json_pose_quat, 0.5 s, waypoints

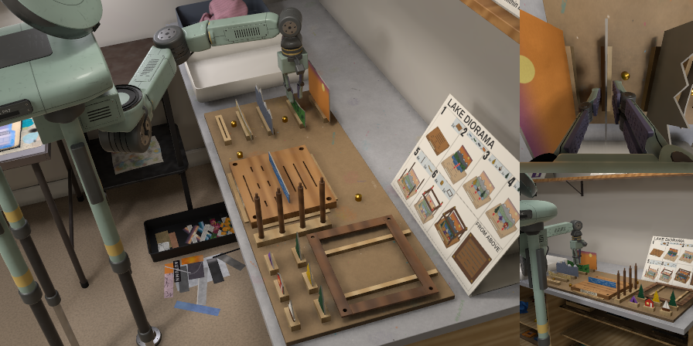R 780 138 100, 0 0 -100, -99 14 0, 20. Base. Camera 117 -1370 1126, 25 73 -63, 92 -39 -9
{"arm": {"position": [0.780, 0.138, 0.100], "rotation": [0.001, -0.656, 0.755, -0.001], "gripper": 0.020}, "base": [0.000, 0.000, 0.000]}

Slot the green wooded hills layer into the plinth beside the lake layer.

{"arm": {"position": [0.780, 0.138, 0.061], "rotation": [-0.001, -0.656, 0.755, 0.000]}}
